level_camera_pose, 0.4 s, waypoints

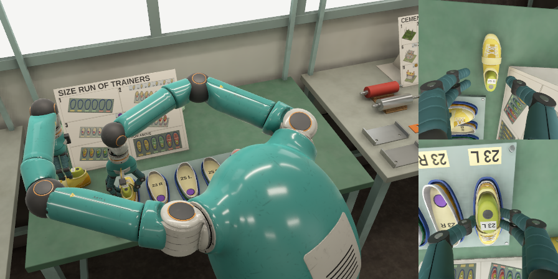R -283 950 809, -1 100 0, -96 -1 -27, 34, tips 0 -26 144, 12 25 146, -12 26 146. L -487 912 877, 0 100 1, -28 -1 96, 63, tips 0 40 145, 12 -40 146, -12 -39 146. Base. Camera 1015, -1 67 74, 100 2 0
R429737452499600500404499473034t500500500i500500500m500500500 L378728469500600501472499596063t500500500i500500500m500500500 B500500500

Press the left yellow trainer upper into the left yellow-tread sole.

R429736452499600500404499473019t500532486i500473490m500472490 L378728469500600501472499596064m500499500
